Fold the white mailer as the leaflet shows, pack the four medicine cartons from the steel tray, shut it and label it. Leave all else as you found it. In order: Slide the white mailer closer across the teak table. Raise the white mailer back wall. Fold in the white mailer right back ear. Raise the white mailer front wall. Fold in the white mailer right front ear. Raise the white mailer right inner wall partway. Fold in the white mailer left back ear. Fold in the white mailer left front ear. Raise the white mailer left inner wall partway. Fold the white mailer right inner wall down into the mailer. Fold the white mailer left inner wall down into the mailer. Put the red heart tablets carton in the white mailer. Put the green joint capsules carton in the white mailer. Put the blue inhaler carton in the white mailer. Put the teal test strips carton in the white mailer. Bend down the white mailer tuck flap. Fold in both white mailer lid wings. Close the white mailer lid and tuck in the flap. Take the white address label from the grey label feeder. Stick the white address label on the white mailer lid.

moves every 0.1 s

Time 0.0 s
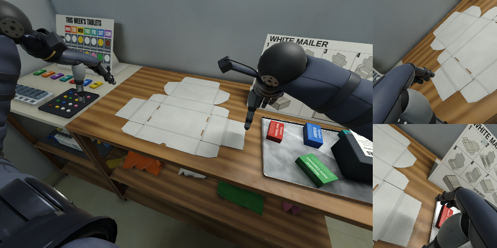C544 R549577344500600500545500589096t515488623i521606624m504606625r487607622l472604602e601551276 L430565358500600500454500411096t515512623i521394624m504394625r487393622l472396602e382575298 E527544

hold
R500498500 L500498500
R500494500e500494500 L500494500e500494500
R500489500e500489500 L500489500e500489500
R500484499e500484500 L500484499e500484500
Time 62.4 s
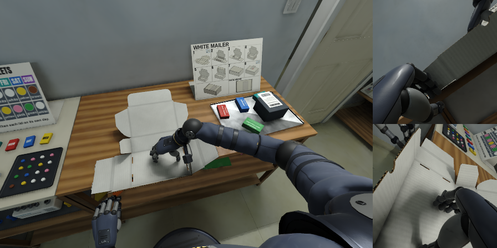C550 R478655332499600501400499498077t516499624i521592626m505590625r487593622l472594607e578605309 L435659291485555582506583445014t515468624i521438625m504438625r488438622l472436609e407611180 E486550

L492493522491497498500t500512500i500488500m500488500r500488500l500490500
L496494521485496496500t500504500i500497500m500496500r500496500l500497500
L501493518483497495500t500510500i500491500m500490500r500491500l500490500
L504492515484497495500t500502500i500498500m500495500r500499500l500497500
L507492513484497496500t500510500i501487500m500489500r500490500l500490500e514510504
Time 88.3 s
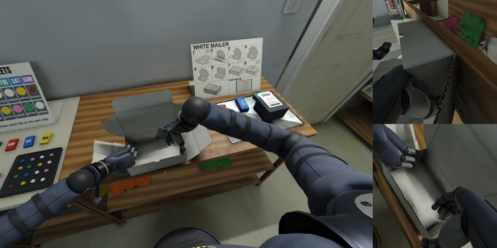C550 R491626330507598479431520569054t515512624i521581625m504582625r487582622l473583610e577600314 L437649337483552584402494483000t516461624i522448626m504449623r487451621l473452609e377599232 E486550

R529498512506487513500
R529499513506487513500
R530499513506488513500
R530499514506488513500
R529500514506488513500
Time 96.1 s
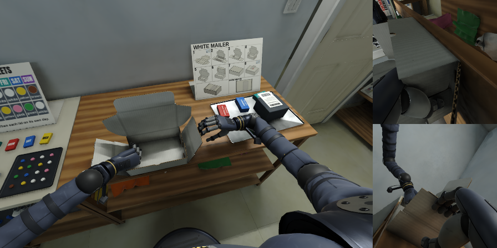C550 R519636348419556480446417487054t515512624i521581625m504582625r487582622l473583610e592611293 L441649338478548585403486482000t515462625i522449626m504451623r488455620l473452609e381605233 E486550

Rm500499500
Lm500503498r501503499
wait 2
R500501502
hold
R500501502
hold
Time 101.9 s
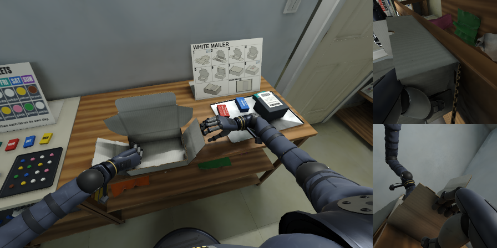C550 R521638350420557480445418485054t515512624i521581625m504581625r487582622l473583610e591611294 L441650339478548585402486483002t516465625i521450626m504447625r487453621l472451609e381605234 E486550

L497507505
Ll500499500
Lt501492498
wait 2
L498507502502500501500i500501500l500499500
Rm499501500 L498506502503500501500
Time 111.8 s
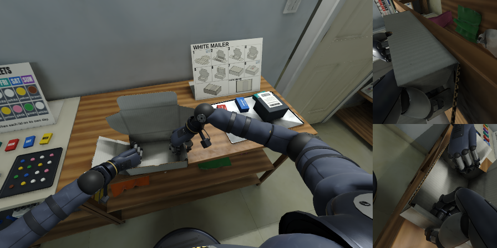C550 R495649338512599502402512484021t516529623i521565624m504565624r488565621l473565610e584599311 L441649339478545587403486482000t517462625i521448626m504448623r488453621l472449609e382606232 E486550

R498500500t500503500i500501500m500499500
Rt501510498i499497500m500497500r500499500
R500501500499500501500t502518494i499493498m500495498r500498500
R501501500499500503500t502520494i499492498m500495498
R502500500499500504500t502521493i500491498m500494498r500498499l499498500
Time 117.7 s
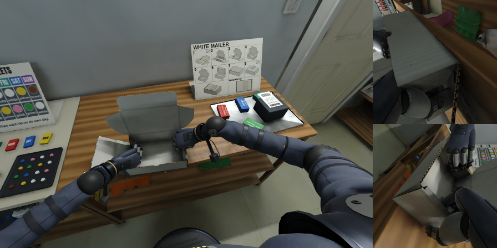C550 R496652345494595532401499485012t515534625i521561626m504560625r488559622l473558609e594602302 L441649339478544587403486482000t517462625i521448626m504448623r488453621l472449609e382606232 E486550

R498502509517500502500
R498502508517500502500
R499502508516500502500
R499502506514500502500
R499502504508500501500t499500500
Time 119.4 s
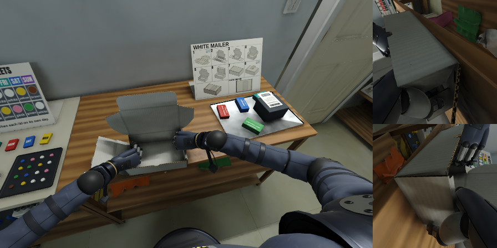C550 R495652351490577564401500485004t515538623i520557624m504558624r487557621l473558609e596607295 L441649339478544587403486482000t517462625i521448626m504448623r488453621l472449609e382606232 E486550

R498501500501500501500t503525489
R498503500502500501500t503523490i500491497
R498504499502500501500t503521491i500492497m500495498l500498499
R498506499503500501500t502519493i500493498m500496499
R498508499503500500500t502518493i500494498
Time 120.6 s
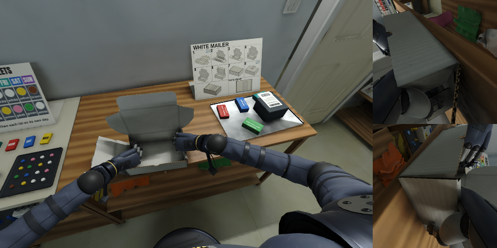C550 R495653352489572568401500484004t514537623i521556624m505557624r488557622l472557609e596608293 L441649340478544587403486482000t517462624i521448626m504448623r488453621l472449609e382606232 E486550

Rr501495498
hold
Lt501487495
hold
Rt504525488i500491496m500496498r500496498
Rt503519492i500494498m500497499r500497499l501500500
R498508501t503515495i500496499m500499500r500498499
R498509501t503513496i500497499
Rt502512496i500498499l500501500
R499511500t502511497i500499500m499500500r500499500
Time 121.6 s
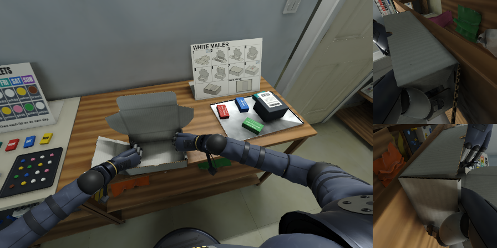C550 R495653352489572568401500484005t514536623i521556624m504557624r487557621l473557609e595609294 L441649340478544587403486482000t516462624i521448626m504448623r488453621l472449609e382606233 E486550

R499512500502500500500t502510497
R499513500t502512496i499498499m500499499r500498499
R499513500
R500513500502499500500t503511496
Rt503513496i500497499
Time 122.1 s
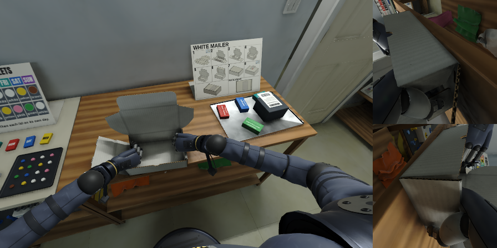C550 R495653352489572568401500485006t513536624i520556624m504557624r487556621l473558609e595609293 L441650340478544587403486482000t516462624i521448626m504448623r488453621l472449609e382606233 E486550

Rt504517494i500496498m500498499
Rt504520493i500494498
hold
Rt504521492m500497499
Rt504520493
Rt504518493i500495498m500498499
R499512500t503514496i500497499m500499500
R499508500502499500500t501505499i500499500r500499500
R500503500500499500500t500499500i500501500m500501500r500501500l500501500
R500497500497499500500t500498500i500502500m500502500r500502500l500502500
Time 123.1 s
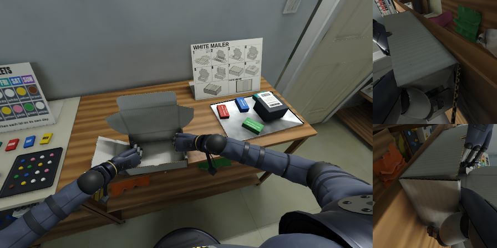C550 R495653351490574567401500485007t513535624i521556624m504557624r487557621l473558609e596608294 L441649339478544587403486482000t516462624i521448626m504448623r488453621l472449609e382606232 E486550

R499490500495500499500t500501500i500499500m500500499r500500499l500501500
R499483499490500499500t500501500i500500499m500501500r500501500l500501500
R500482497485500498500t500498499i500503500m500504500r500504500l500504500
R500480496482500497500t501488499i500514501m500512501r501509500l500509501
R500477495481499497500t502486499m500512501r501509500l500510501
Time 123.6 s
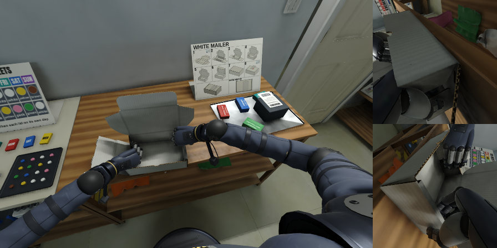C550 R495645349492587549401500485016t513531624i521562624m504562624r487561621l473563609e595601302 L441649339478544587403486482000t516462624i521448626m504448623r488453621l472449609e382606232 E486550

R499475494481499497500t502490500r500510500l500510500
R497475494481500497500t501497501m500504501r500507501
R494481495482502498500t501499501i500503500m500504500r500507501l499506500
R491490495484505499500t500497501i500505501m500505501r500506500l499506500
R487498495485509500500t500496500i500505500m500505500r500505500l500505500e486500509
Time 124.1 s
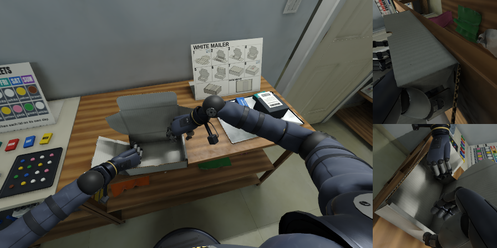C550 R493635344497598517401499487038t515520624i521573625m504573625r488574622l472576609e590595310 L441649339478544587403486482000t516462624i521448626m504448623r488453621l472449609e382606232 E486550

R482502496486512500500l500504500
R479506497490511500500t500495500i500505500m500505500r500505500l500505500
R478511496493509500500t500497500i500503500m500503500r500503500l500503500
R480527498t500495500i500505500m500505500r500505500l500505500
R483541500499502501500i500504500
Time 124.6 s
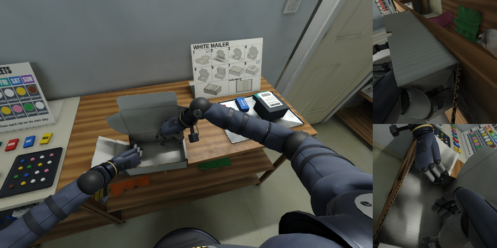C550 R483641341498600500400498505050t514514624i521579625m504580625r488580622l472582609e580600313 L441649339478544587403486482000t516462624i521448626m504448623r488453621l472449609e382606232 E486550

R490540500r500503500
R496531501501500500500
R499521502
R500514502
R501509501
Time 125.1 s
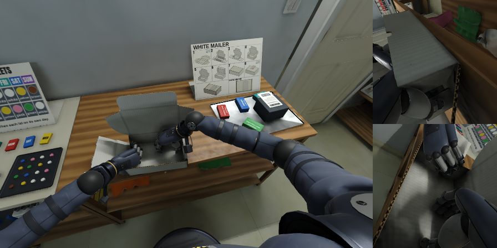C550 R479654342498600501400498505057t515510624i521582625m504582625r487583622l472585609e576605310 L441649339478544587403486482000t516462624i521448626m504448623r488453621l472449609e382606232 E486550

hold
hold
Lt501490497i500507497
Lt500497499i500503499r500501500
Lt500501500i500499500m500499500r500499500l500499500
Rt499502501 Lt500502500i499498500m500497500r500498500l500498500
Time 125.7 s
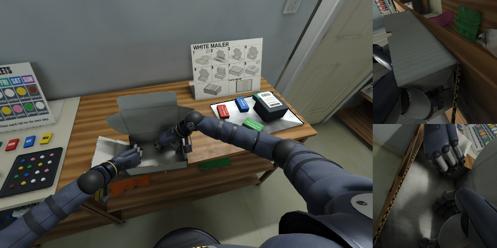C550 R479655342499600501400499505056t515511624i521582625m504582625r487583622l472585609e576605310 L441649339478544587403486482001t516463625i521447626m504448623r488453622l472449609e382606232 E486550

Lt500503500i500496500m500496500r500496500l500496500
Lt500504499i500495500m500495500r500495500l500495500
Lt500512499i500486500m500487501r500482501l500485500
Lt499513500i500487500l500487501
Lt499512500i500491500m500491502r500490500
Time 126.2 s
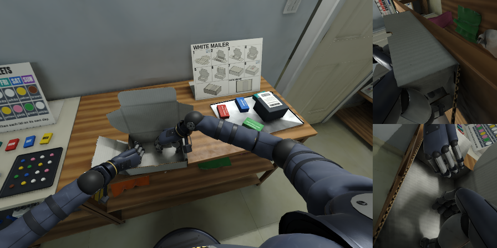C550 R479654342499600501400499505056t515511625i521582625m504582625r487583622l472585609e576605311 L441650339478545587403486482019t516471624i521437626m504438624r487441622l472438609e382606233 E486550

Rt499502500 Lt499508500i500498499r500495499l500495500
L499505502501500500500
L499500502495499498500t499501500
L499493502489498497500t499501500i500498500m500498500r500497500l500497500
Rt499503500 L500481500488499497500t500499500
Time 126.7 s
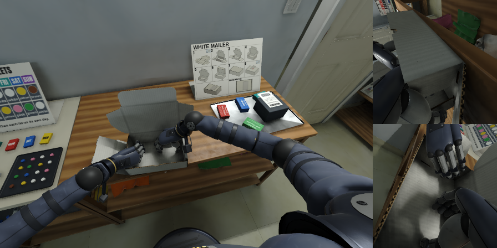C550 R480654342499600501400499505057t515510624i521582625m504582625r487583622l472585609e576605310 L441648339478553582402487482034t514481624i521432625m504432626r487432621l472430609e380602236 E486550

L501474495490499497500t500496500
L501468490t501495500
L501466486498500499500t500498500i500497500m500497500r500497500l500497500
L496474489497500497500
Rt498504500 L490484494495501493500
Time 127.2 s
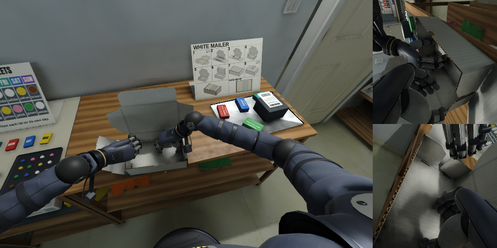C550 R479654342499600501400499505056t515511624i521582625m504582625r487583622l472585609e576605311 L441633333480562576402490483034t515478624i521429625m504428626r487428621l472426609e373592237 E486550

L484491496492502490500
L479493497490502488500t500503500i500498500m500498500r500498500l500498500
L477494498490502487500i500498500
L478495498491501487500
L477497498490501486500e496493489
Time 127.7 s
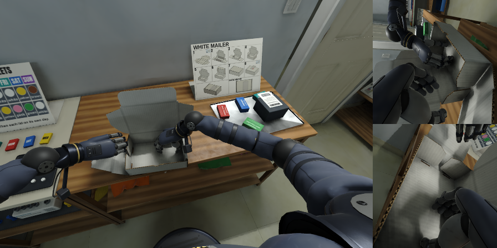C550 R480654342499600501400499505056t515511624i521582625m504582625r487583622l472585609e576605310 L431629330498576565401509486039t515481624i521426625m504426626r487426621l472424609e366576233 E486550

Rt498504501 L476497498489502485500t500502500i500498500m500498500r500498500l500498500
L477498498489503485500t500503500i500497500m500497500r500497500l500497500
L477498498490504485500
L476500498490504485500
L476501497489503485500t500501500i500499500m500499499r500498500l501499500
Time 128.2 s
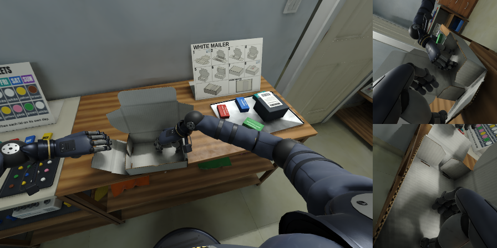C550 R480654342499600501400499505056t515511625i521582625m504582625r487583622l472585609e576605311 L418627327524584549407533488045t515483624i521423625m504423626r487423621l472421609e366578230 E486550

Rt498504500 L477502497489503485500t500503500i500497500m500497499r500497500l501497500
L477503497489503486500m500497500
Rt498505499 L478505497489503486500l500498500
L478507498489502486500t501502500i500499500r500499500l500499500
L478509498489502486500i500498500m500498500r500498500l500498500
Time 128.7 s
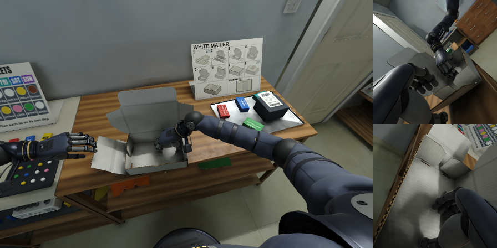C550 R480654342499600501400499505056t515511624i521582625m504582625r487583622l472585609e576605310 L407629324550582530419556483051t515486624i521420625m504420625r487420621l473418609e368583234 E486550

L479510497490502487500
L484514498492502491500m500499500e512517514
L489519499495501495500e513519512
L494530500497500497500
L497541501
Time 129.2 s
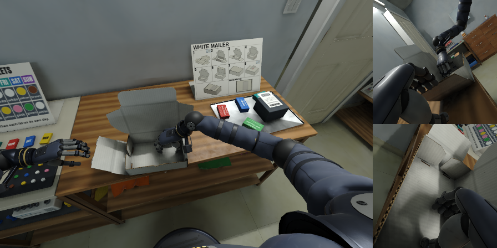C550 R480655342499600501400499505056t515511624i521582625m504582625r487583622l472585609e576605310 L399638322563575520428566478053t515487624i521419625m504419625r487418621l473416609e375593242 E486550

L499534501
L500515501
hold
hold
Rm501501500 L512497504500503499500
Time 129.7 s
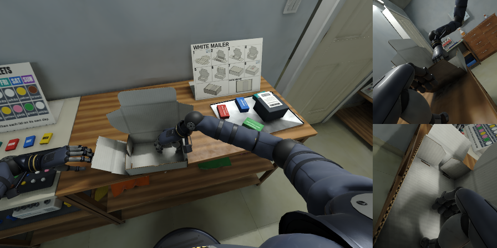C550 R480655342499600501400499505056t515511624i521582625m504582625r487583622l472585609e576605310 L399647322563575519428566478053t515487624i521419625m504419625r487418621l473416609e378597246 E486550

L523493507501506496500
L526487508502508493500
L524482508502508491500
Rt498505501m499500500 L524481508502506490500
L525482507501504489500
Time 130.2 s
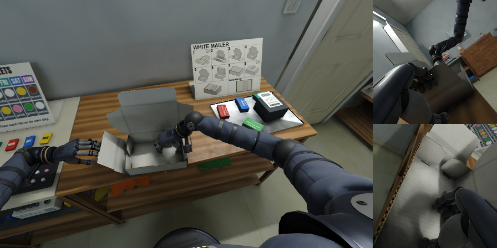C550 R480654342499600501400499505056t515511624i521583625m505583625r487583622l472585609e576605310 L413638325574566513435575489053t515487624i521419625m504419625r487418621l473416609e382599250 E486550

L528484506501502488500e511514500
L529487505502500488500e515519496
L528492505501499490500m500499500e514518496
L527496506501500493500e514515498
L526500506501500496500e514515499
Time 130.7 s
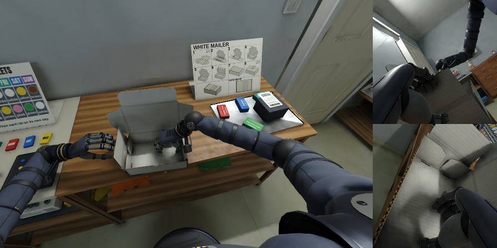C550 R480654342499600501400499505056t515511625i521583625m504583625r487583622l472585609e576605311 L429631327585550514450587492053t515487624i521419625m504419625r487418621l473416609e389607250 E486550

Rt499505499 L524503505e512511499
L523507505499500502500e507506499
L522509505499500506500t500503500i500497500m500498500r500498500l500498500e503503499
L517509504498500511500
L510507503497500514500
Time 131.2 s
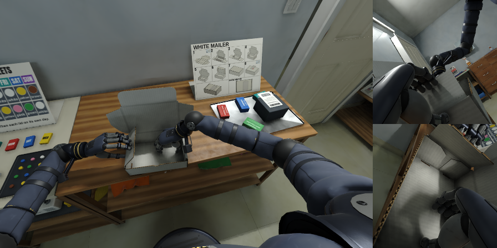C550 R480654342499600501400499505056t515511624i521583625m504583625r487583622l472585609e576605310 L440635329581557513444582491057t515489624i521417625m504418625r487417621l473414609e392610249 E486550

Rt498506500 L506505502497500517500m500498500
Rm500499500 L505505502497500519500
L505505502497500519500
Ri501499500m501499500 L504506502497500519500t500498500i500501500m500499500r500501500l500502500
L504506502497500519500t500494500i500503500m500501500
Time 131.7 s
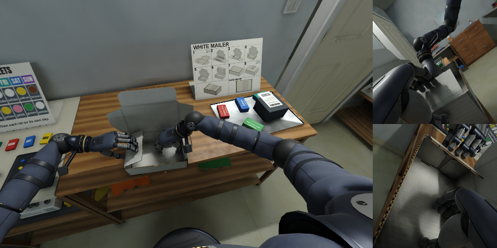C550 R480654342499600501400499505056t515511624i521583625m504582625r487583622l472585609e576605310 L442638329557581509420558487059t515490624i521416625m504415625r487416621l473414609e386604249 E486550

L505507502497500519500t500488499i500506500m500504500r500503500l500503500
L504508502497500519500t501479498i499511500m500507500
Rt498506501m499500500 L503508502497500518500t501478496i499513499m500508500r500505500l500504500e493486509
L504508502498500517500t501487498i500507499m500504500
L505508502498500515500t501486498i500508499m500505500r500507500l500507500
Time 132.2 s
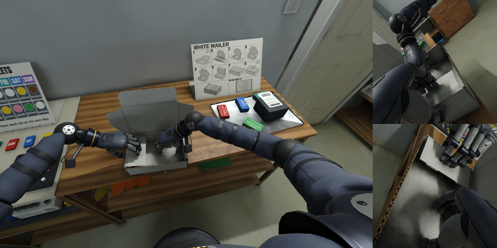C550 R480654342499600501400499505056t515511625i522582625m504582625r487583622l472585609e576605311 L443642330525597505405526485039t515477623i520424625m504422625r487422621l473420609e382597254 E486550

Ri499500500 L505506502498500509500t500492499i500505499m500503500
Rt499507500 Lt500499500i500501500m500501500
Li500499500m500499500
R501509501 L502505501t500498500
L502505501499500501500t500499500i500498500m500498500
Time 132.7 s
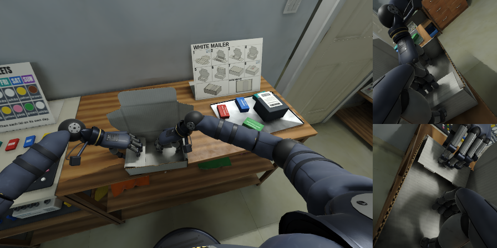C550 R480654342499600501400499505055t515511625i521582625m504582625r487583622l472585609e576605311 L443642330517598503403517484040t515479624i521426625m504423625r487427621l473425609e382596256 E486550

Rt499506499 L502505502499500506500t500500501i500498500
L503507502498501511500t500498500
Rt500506499 L503509502497501514500t501495499i500501500
L502511502497500516500
L499513501498500513500t500493499i500503500m500502500l500501500
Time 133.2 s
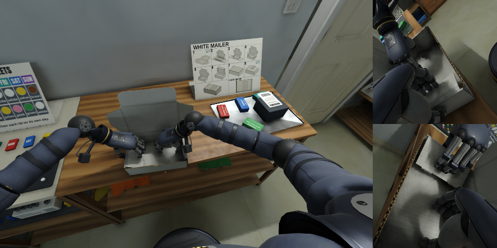C550 R480654342499600501400499505055t515511624i521582625m504582625r487583622l472585609e576605310 L443645330496600500401496484041t516479624i521424625m504422625r487427621l473425609e383594261 E486550

Ri500501500 L497513500498500509500m500503500r500501500
L496510500
L497506501499501500500i500503500m500502500l500502500
Rt499505500i501500500 L497503501500501497500i500503500m500502500
Rm501501500 L496501500501500495500t500498500i500503500l500502500
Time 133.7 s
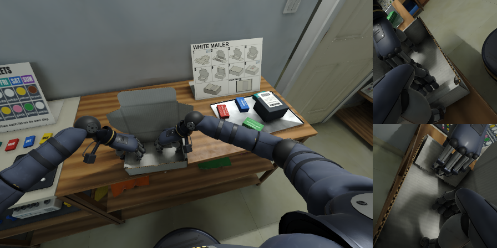C550 R480654342499600501400499505055t515512624i521582625m504582625r487583622l472585609e576605310 L442649330490599499402490485034t515475623i521427625m504425625r487427621l472427609e384594262 E486550

L494500500501500492500t500497500m500502500
L494499501501500490500i500503500l500501500
Rt499505501 L494499501502500488500t500498500i500504500m500502500l500502500
L494499500502500487500i500505500m500502500
Rm499500500 Lt500499500m500503500l500502500
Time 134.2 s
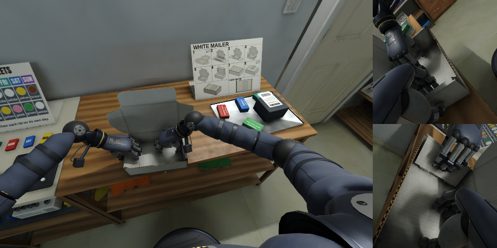C550 R479654342499600501400499505056t515512624i522582625m505583625r487583622l472585609e576605310 L440648329509600502402509485030t516471623i521427625m504426625r487427621l472429609e382596256 E486550

Ri499500500 Lt500498500i500505499
L499502502499500502500i500505499m500503500l500502500
L499502502499500504500t500498500i500506499m500503500
L499501502499500503500m500503500
Lt500499500l500501500
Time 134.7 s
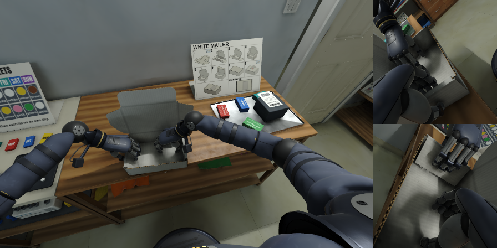C550 R479654342499600501400499505056t515512625i521582625m504583625r487583622l472585609e576605310 L440648329507600501401507485025t516469623i521429625m504429625r487427621l472431609e382596256 E486550

Lt500497499i500505499m500503499l500502500
Lt500496499i500506499r500501500
Lt500495499i500507499m500503499
Rt498505499 Lt500495499m500503500
Lt500494499i500507499m500504500r500501500
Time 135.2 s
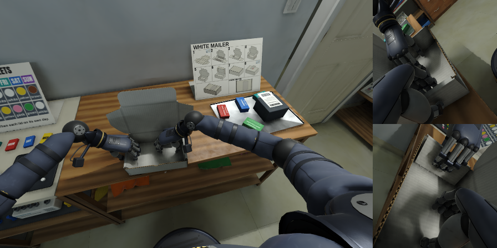C550 R479654342499600501400499505056t515511625i521582625m504583625r487583622l472585609e576605310 L440648329507600501401507485021t516467623i521431625m504431625r487428621l472433609e382596256 E486550

Lt500492498i500508498m500504499l500501500
L499500501t500491497i499508498m500504499r500501500l500502500
Lt501490497i499508498m500504499r500502500
L500500501500500500500t501489496i499508498
Rm501500500 Lt501489496i500508498m500504499r500502500l500501500
